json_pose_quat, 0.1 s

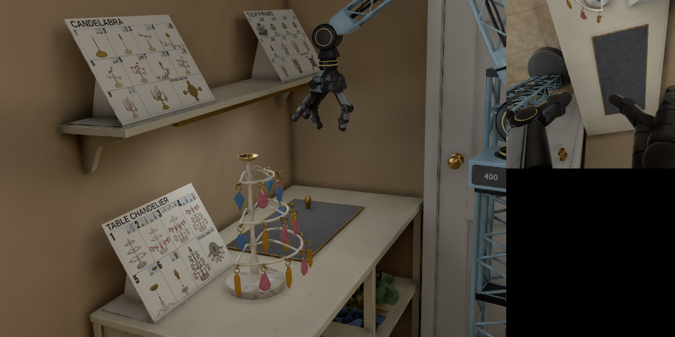R 147 -577 435, 0 1 -100, -10 -100 -1, 66, tips 0 -46 176, 30 125 157, 0 44 178, -30 124 157. Base. Camera 1758 384 788, -75 -61 -26, -61 79 -5
{"arm": {"position": [0.147, -0.577, 0.435], "rotation": [0.007, -0.999, 0.049, 0.000], "gripper": 0.066, "thumb": [0.000, -0.046, 0.176], "index": [0.030, 0.125, 0.157], "middle": [0.000, 0.044, 0.178], "ring": [-0.030, 0.124, 0.157]}, "base": [0.000, 0.000, 0.000]}

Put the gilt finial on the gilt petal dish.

{"arm": {"position": [0.147, -0.577, 0.434], "rotation": [0.007, -0.999, 0.052, 0.000], "thumb": [0.000, -0.046, 0.175], "middle": [0.000, 0.043, 0.178], "ring": [-0.030, 0.124, 0.158]}, "base": [-0.012, 0.001, -0.112]}
